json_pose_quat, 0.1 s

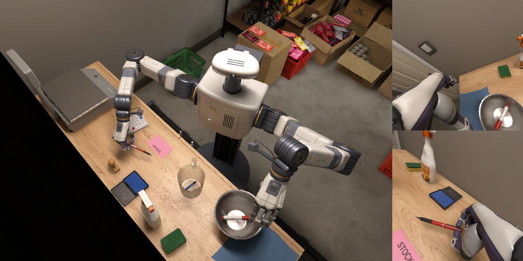R 395 -353 68, 1 32 -95, 100 1 2, 0, tips 18 35 106, 19 55 108, 7 45 64, -10 42 58, -22 41 52. L 515 280 389, 0 0 -100, -100 0 0, 96, tips 15 12 123, 21 -106 124, 4 -106 125, -13 -107 122, -28 -104 102. Base. Camera 873 216 1270, -49 -23 -84, -45 90 2
{"right": {"position": [0.395, -0.353, 0.068], "rotation": [0.108, -0.693, -0.703, -0.118], "gripper": 0.000, "thumb": [0.018, 0.035, 0.106], "index": [0.019, 0.055, 0.108], "middle": [0.007, 0.045, 0.064], "ring": [-0.010, 0.042, 0.058], "little": [-0.022, 0.041, 0.052]}, "left": {"position": [0.515, 0.280, 0.389], "rotation": [0.000, 0.707, -0.707, 0.000], "gripper": 0.096, "thumb": [0.015, 0.012, 0.123], "index": [0.021, -0.106, 0.124], "middle": [0.004, -0.106, 0.125], "ring": [-0.013, -0.107, 0.122], "little": [-0.028, -0.104, 0.102]}, "base": [0.000, 0.000, 0.000]}

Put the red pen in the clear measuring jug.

{"right": {"position": [0.400, -0.320, 0.102], "rotation": [0.054, -0.668, -0.738, -0.079], "thumb": [0.019, 0.037, 0.105], "index": [0.019, 0.053, 0.107], "middle": [0.007, 0.044, 0.065], "ring": [-0.011, 0.042, 0.058], "little": [-0.021, 0.041, 0.052]}, "left": {"position": [0.516, 0.280, 0.389]}}
